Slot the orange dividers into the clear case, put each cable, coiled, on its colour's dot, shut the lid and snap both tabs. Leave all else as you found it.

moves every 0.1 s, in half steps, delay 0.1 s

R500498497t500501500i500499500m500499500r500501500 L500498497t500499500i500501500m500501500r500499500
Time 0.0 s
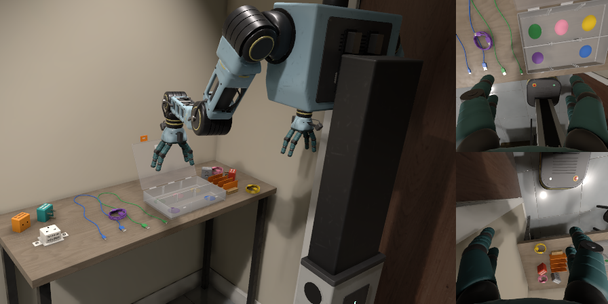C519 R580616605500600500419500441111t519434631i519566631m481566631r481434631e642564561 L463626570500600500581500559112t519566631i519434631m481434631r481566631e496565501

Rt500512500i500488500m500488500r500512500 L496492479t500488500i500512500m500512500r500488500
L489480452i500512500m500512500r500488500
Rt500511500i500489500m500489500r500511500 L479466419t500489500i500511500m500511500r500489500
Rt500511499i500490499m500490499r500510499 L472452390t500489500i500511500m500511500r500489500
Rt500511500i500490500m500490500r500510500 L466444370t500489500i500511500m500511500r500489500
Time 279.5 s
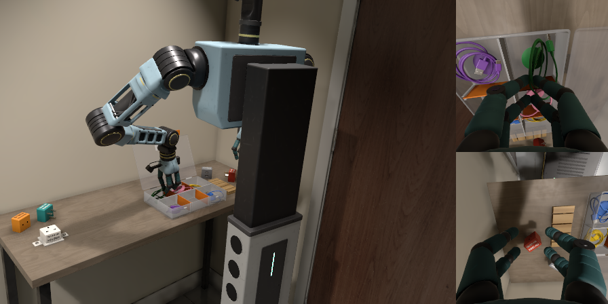C519 R531643650500600500426500433040t519472631i519528631m481528631r481472631e564605583 L457662597505598517437489577000t518507633i519491633m481492631r481504631e419584524

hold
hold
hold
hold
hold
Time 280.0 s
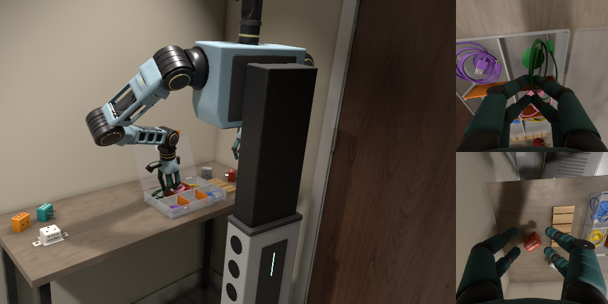C519 R531643650500600500426500433040t519472631i519528631m481528631r481472631e564605583 L457662597505598517437489577000t518507633i519491633m481492631r481504631e419584524

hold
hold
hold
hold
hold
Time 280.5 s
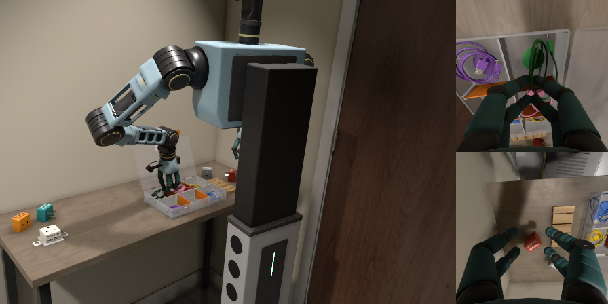C519 R531643650500600500426500433040t519472631i519528631m481528631r481472631e564605583 L457662597505598517437489577000t518507633i519491633m481492631r481504631e419584524

L506500489499500499500
L512500481497500497500
L516500472496500496500
L516498472496500496500t501492497
L512498481t501498497i500505497m500501498r500499498
Lt501509499i500493499m500491500r500512500
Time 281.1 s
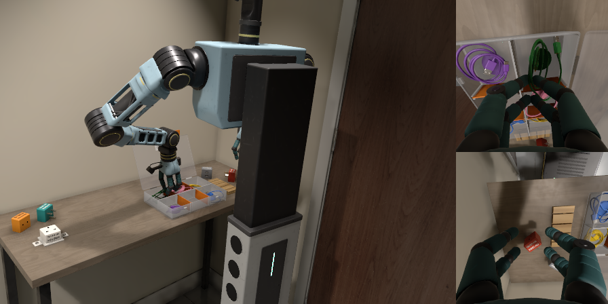C519 R531643650500600500426500433040t519472631i519528631m481528631r481472631e564605583 L460662593507599515436492577000t518507633i519491633m481492631r481504631e419584522

Lt501516499i500485499m500484500r500520500
Lt500517499i500483499m500484500r500519500
Lt500511500
Lt500504500m500495500
Li500498500
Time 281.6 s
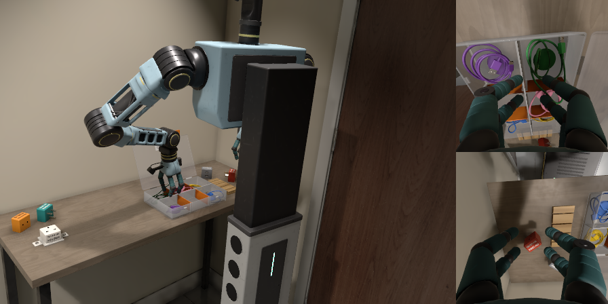C519 R531643650500600500426500433040t519472631i519528631m481528631r481472631e564605583 L460662592507599515436493577033t519525631i519476631m481476631r481524631e419584522

hold
hold
L502498496
L506492492497500500500
L511484488494500500500
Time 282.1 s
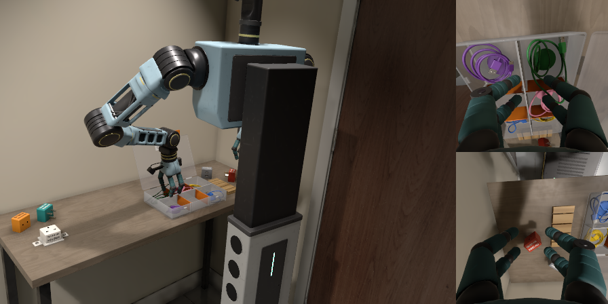C519 R531643650500600500426500433040t519472631i519528631m481528631r481472631e564605583 L460662592507599515436493577035t519525631i519475631m481475631r481525631e419583522

L512476492491500502500
L507468499490500504500t500505500i500495500m500495500r500505500
L501462510488502508500
L496456520487502509500
L492454526484500509500
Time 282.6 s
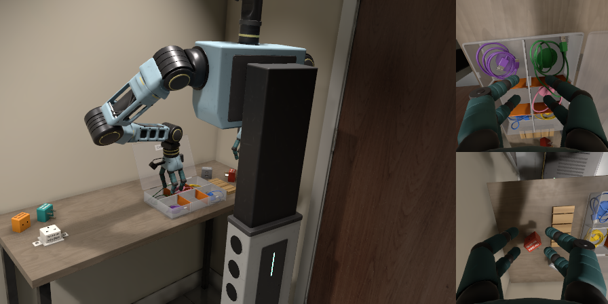C519 R531643650500600500426500433040t519472631i519528631m481528631r481472631e564605583 L461656592505600509437496577042t519529631i519471631m481471631r481529631e419582526

L489456529484500509500
L490468522
hold
hold
hold
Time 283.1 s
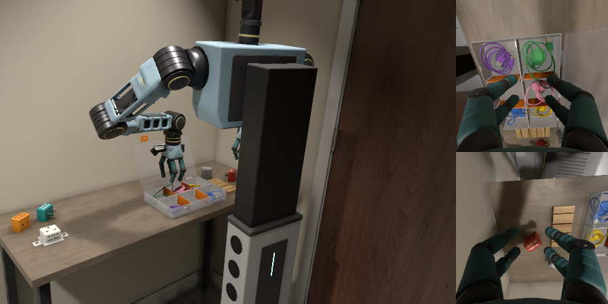C519 R531643651500600500426500433040t519472631i519528631m481528631r481472631e564605583 L459649596500600500437500578044t519530631i519470631m481470631r481530631e419581532

hold
hold
hold
hold
hold
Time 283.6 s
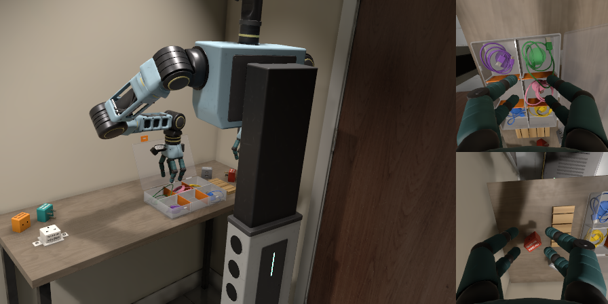C519 R531643650500600500426500433040t519472631i519528631m481528631r481472631e564605583 L459649596500600500437500578044t519530631i519470631m481470631r481530631e419581532

hold
hold
hold
hold
L501504507499496501500t500494500i500505500m500505500r500495500
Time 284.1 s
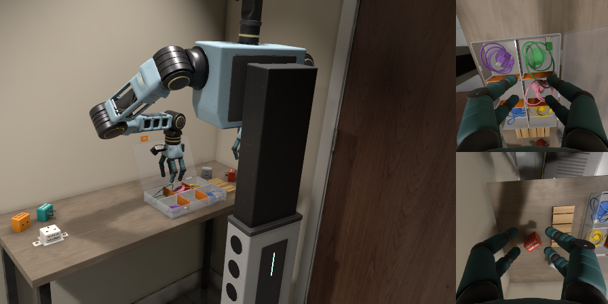C519 R531643650500600500426500433040t519472631i519528631m481528631r481472631e564605583 L459649596500600500437500578044t519530631i519470631m481470631r481530631e419581532

L499508517499494501500
L500512527500492500500t500494500m500505500r500495500
L499514528500492500500t500494500i500505500m500505500r500495500
L500514530500492500500t500494500i500505500m500505500r500495500
L499514528500492500500t500494500i500505500m500505500r500495500
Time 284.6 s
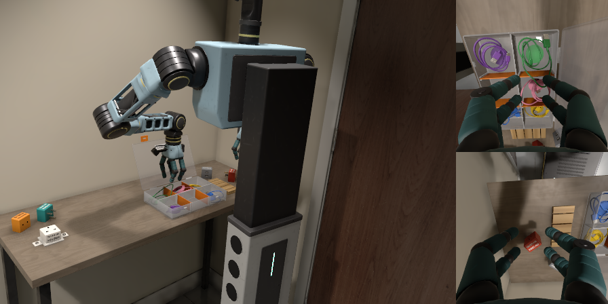C519 R531643650500600500426500433040t519472631i519528631m481528631r481472631e564605583 L459651600500600500434500575032t519523631i519475631m481476631r481525631e421582535

L501514528503492500500t500494500i500505500m500505500r500495500
L500512527503492500500t500494500i500505500m500505500r500495500
L500508518t500494500i500505500m500505500r500495500
L500504508500496500500t500494500i500505500m500505500r500495500
Lt500494500i500505500m500505500r500495500
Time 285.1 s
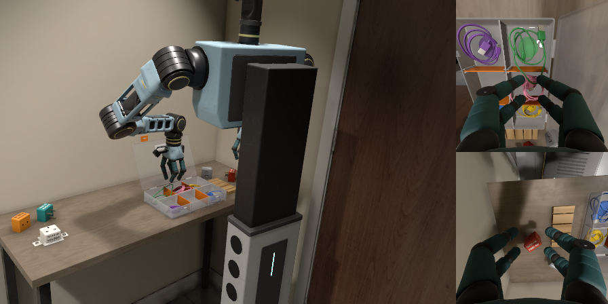C519 R531643650500600500426500433040t519472631i519528631m481528631r481472631e564605583 L459654606500600500430500571014t519513632i519483631m481484631r481517631e425583540

Lt500494500i500505500m500505500r500495500
Lt500494499i500505500m500505500r500495500
Li500505500m500505500r500495500
Lt500498500i500505500m500505500r500495500
Li500505500m500505500r500495500
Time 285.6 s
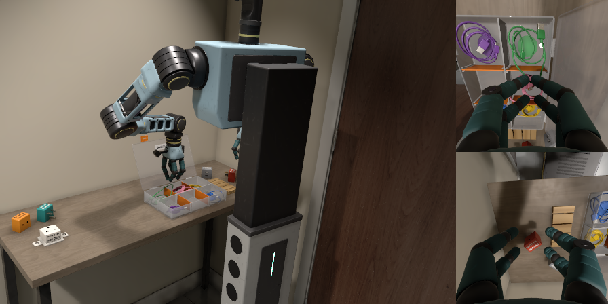C519 R531643650500600500426500433040t519472631i519528631m481528631r481472631e564605583 L459654606500600500429500571000t519505631i519489631m481490631r481510631e425583540

L500508500i500505500m500505500r500495500
L499524501t500497499i500503499m500503499r500498499
L496538498t500495497i500506497m500506497r500495497
L493540493t500496498m500505498r500495498
L489530485501500501500m500505498r500495498
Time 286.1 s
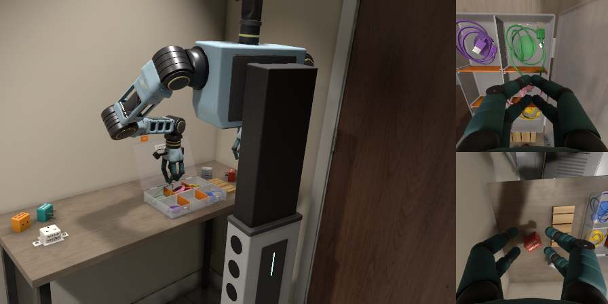C519 R531643650500600500426500433040t519472631i519528631m481528631r481472631e564605583 L458658607500600500429500571000t519504631i519492632m481494631r481507631e426584540

L483516478m500505498r500495498
L480506472
L477502469t500494498i500508497m500507497r500493497
L479502468t500491496i500513494m500512494r500488494
L479504468t500490496i500514494m500513494r500487494
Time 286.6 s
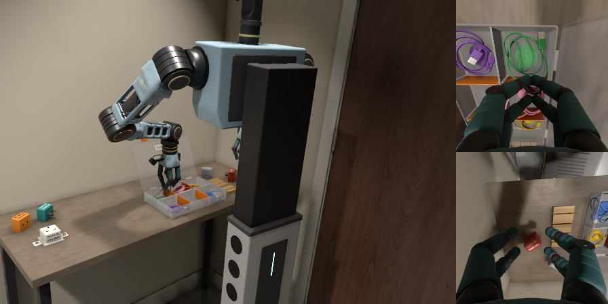C519 R531643650500600500426500433040t519472631i519528631m481528631r481472631e564605583 L455662602500600500429499571000t519504631i519492631m481494631r481506631e423584535

L482508468m500513494
L484510471t500491496
L486514472i500514493
L490518477
L493524480
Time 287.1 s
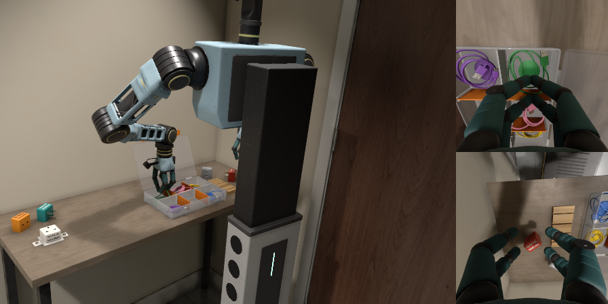C519 R531643650500600500426500433040t519472631i519528631m481528631r481472631e564605583 L451664596500600500429499571000t519503631i519492631m481495631r481506631e421584530

L495528483
L498512486
L499480490
L506446497t500494497i500511495m500509495r500490495
L513422505t500506499i500499498m500497498r500503498
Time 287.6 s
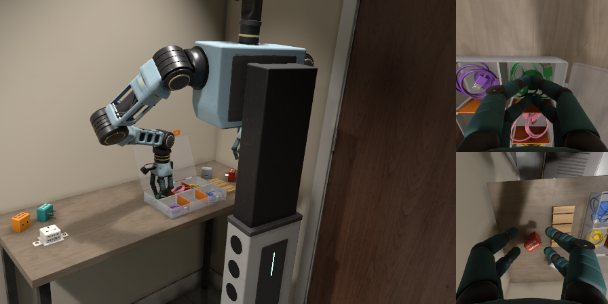C519 R531643650500600500426500433040t519472631i519528631m481528631r481472631e564605583 L450665593500600500429500571000t519503631i519492631m481495631r481506631e420583528

L521414511t500520500i500485500m500482500r500517500
L524416511t500524500i500480500m500478501r500522501
L519434509m500481501
L513460505
Lr500504500
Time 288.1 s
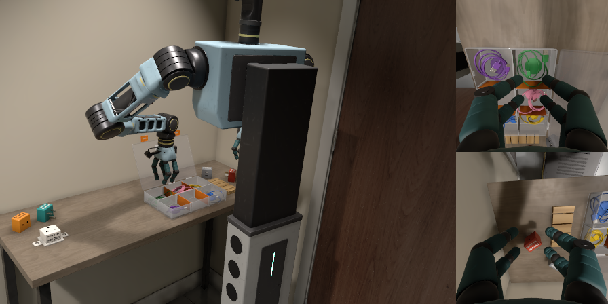C519 R531643650500600500426500433040t519472631i519528631m481528631r481472631e564605583 L454649595499600500429499571036t519527631i519475631m481475631r481525631e417580529

hold
hold
L501500499
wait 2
L532502509t500488500i500512500m500512500r500488500
L564504517
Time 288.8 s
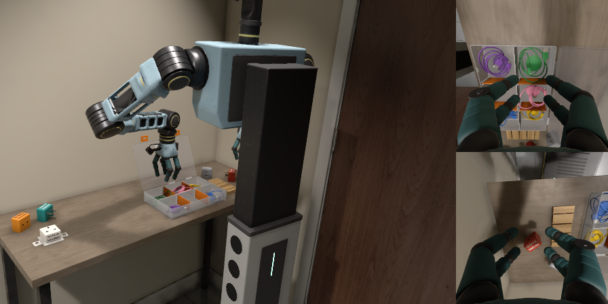C519 R531643650500600500426500433040t519472631i519528631m481528631r481472631e564605583 L454648596500600500429500571040t519528631i519472631m481472631r481528631e418580530

L603508528t500491500i500509500m500509500r500492500
L624510536t500496499i500506498m500507498r500493498
L638510539t500497500i500503500m500503500r500497500
L638512539t500497499i500505499m500505499r500495499
L626522535t500495498i500508497m500508497r500491497
